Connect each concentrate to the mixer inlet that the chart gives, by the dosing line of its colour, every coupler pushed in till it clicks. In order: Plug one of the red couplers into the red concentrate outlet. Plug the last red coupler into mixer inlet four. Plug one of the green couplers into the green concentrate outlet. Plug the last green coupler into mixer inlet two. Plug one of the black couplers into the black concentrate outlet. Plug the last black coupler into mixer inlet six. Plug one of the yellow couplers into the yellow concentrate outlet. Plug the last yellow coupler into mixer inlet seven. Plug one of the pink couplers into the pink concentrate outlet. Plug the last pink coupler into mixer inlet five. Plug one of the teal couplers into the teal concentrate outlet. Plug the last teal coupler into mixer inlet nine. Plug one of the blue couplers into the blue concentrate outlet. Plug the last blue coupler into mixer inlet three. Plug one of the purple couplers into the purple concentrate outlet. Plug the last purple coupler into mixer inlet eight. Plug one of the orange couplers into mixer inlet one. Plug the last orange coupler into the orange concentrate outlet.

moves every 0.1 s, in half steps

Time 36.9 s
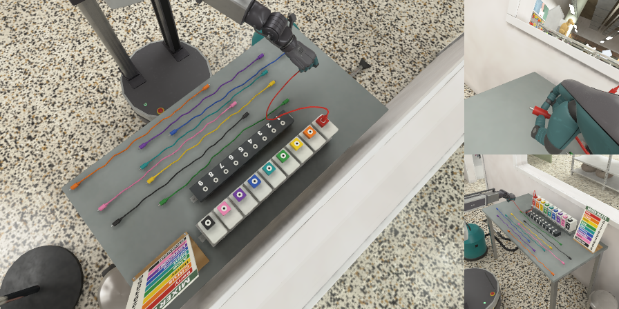C574 R576712400529596507582480446000t518536604i520559604m507532570r492529564l483531556e518665422

R420478396455458515500t501514492i503485490
R421486400455458513500t502515491i501484489
R421488402453456513500
R419490402449456510500
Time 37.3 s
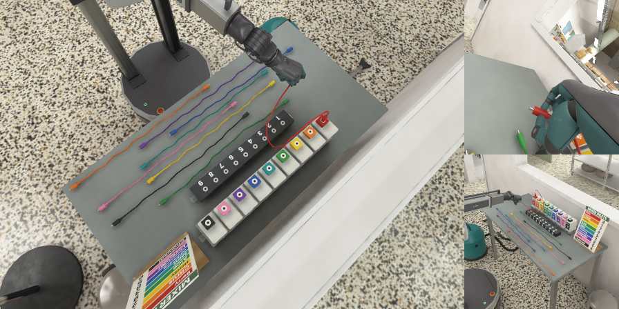C574 R560708379521596483595475481000t518536604i519559604m507532570r492529564l483531556e504662406

R419490402449456508500
R419494402449460508500
R417496398447462506500
R418498396447464506500t502513492i503486491
